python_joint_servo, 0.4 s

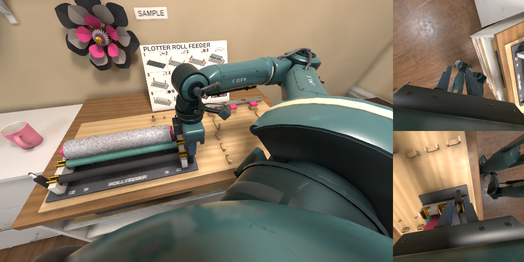R joints 90 71 -84 141 -86 93 12, 291 -238 954, 1 1 -100, -85 52 0, 26. L joints 106 79 -83 124 -74 107 68, 331 331 1051, 0 0 -100, 34 -94 0, 32. Torso joints 366. Base. Head -45 45. Camera 87 -57 1296, 50 -50 -71, -71 -71 0
right.servo_j([1.566, 1.235, -1.472, 2.465, -1.503, 1.622, 0.211])
right.gripper.move(0.026)
left.servo_j([1.850, 1.378, -1.440, 2.169, -1.291, 1.869, 1.188])
left.gripper.move(0.032)
torso.move(0.366)
base.move(0.000, 0.000, 0.000)
head.move(-0.785, 0.787)

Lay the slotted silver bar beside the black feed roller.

right.servo_j([1.678, 1.278, -1.348, 2.387, -1.314, 1.756, 0.117])
right.gripper.move(0.042)
left.servo_j([1.851, 1.377, -1.440, 2.169, -1.291, 1.870, 1.189])
head.move(-0.783, 0.787)
